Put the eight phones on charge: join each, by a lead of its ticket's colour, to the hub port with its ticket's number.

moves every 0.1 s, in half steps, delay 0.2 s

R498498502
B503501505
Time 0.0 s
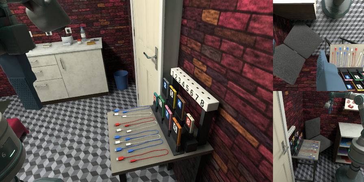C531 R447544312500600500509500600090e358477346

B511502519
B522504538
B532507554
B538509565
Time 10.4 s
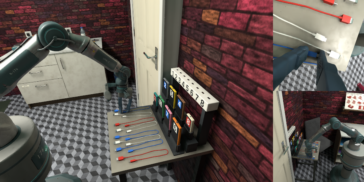C531 R467656444490598482403487481026e411531418

R496490484499490502500
R499476466499480502500
R505474441500472500500
R508486427500470500500
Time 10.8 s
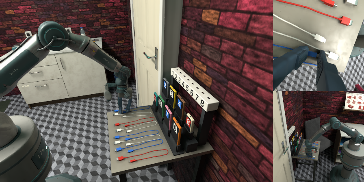C531 R467654442491598481404486475026e410529417

R504502448500478500500
R500508480500488500500
R497506501
R497502501500500500506
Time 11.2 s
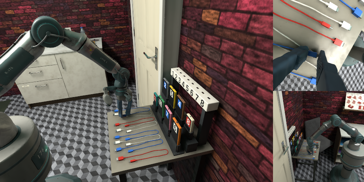C531 R468654432494598480409486460026e410525412

hold
hold
hold
R498494499500502500500
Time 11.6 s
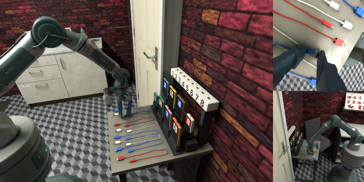C531 R468654432494598480409486460032e410526412

R502482501501516498500
R505472503504534497500
R508474506505562498500
R508488507510586497500
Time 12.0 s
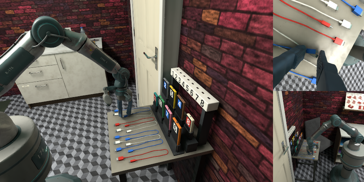C531 R468652433492598482406487470032e410525411

R508498508509600496500
R509498507510602497500
R511498507510602497500
R510498507512602497488
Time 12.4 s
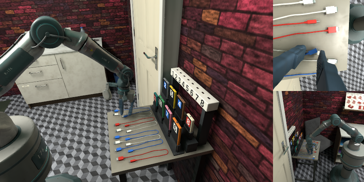C531 R470650434487599492403489523032e412525409

R509498509509600496500
R510496507509594496500
R510498507508582497500
R509498504508568496500
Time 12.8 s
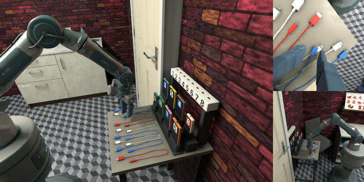C531 R472650436490599508441488580027e413524404

R504498502504540497500
R500496500503516499500
R498498499
hold
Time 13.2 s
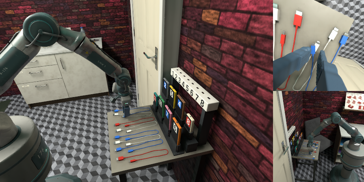C531 R474651437496599514476485596020e412521402

hold
R502506499498504499506
R505516497497508497500
R505524497
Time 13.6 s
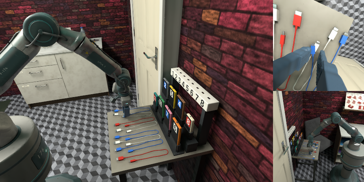C531 R474651437496599515476484596020e412521402

R501522498
R499518498
R499514498
hold
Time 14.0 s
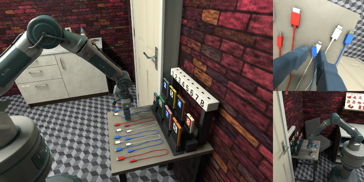C531 R475656437497599514479486597026e413524403

R498506500
R498506499500500500474
hold
hold
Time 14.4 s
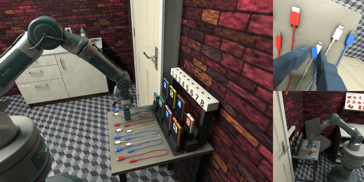C531 R475656437498599514479486597026e414525403

hold
hold
hold
hold
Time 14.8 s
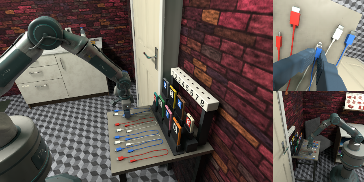C531 R475656437497599514479486597009e414525403

hold
R506478493498496499500
R516454488497488497500
R523442483493456494500
R520452481490424491500
R520464482491404490500
R519468483492400491500
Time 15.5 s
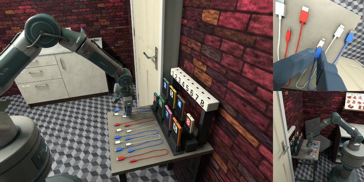C531 R478649435498599510460490591009e412522402

R521462481490402490500
R524452479488410484500
R529436479498440456500
R535424480514472428500
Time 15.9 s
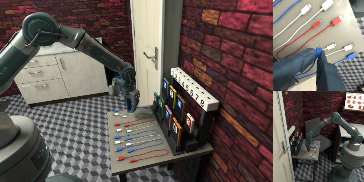C531 R482643431500600504415498553009e411521402

R535412479527490410500
R535410479531492408500
R535410481529494411500
R534410482526496412500
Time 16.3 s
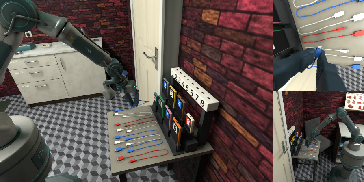C531 R489629428539591513410534529009e398506395

R537410484528500413500
R543412491539502415500
R550422501547502423500
R551438507552500434500
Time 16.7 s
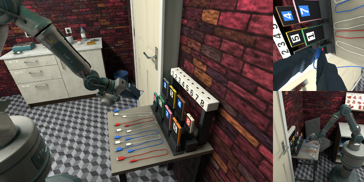C531 R497609424585543530448577538009e395503390

R547458511550498454500
R544476512544498480500
R543486512538498499500
R545492513537498510500
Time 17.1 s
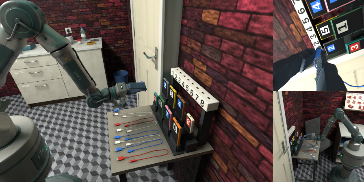C531 R507599426593496536478574564009e409515393

R545498513537498515500
R546500514540498516500
R543498516541498517500
R539496523542498516500
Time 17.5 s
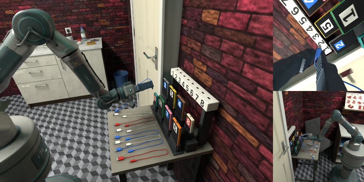C531 R517598429593493536473553580009e412519394

R534496528539498515500
R529496534537498514500
R525494537535498512500
R519492540531498511500
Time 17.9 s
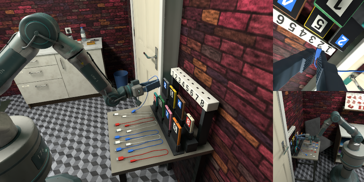C531 R524598433593494536468529590009e414522395

R515494543525498510500
R514492545518498507500
R516492543511498505500
R520494541
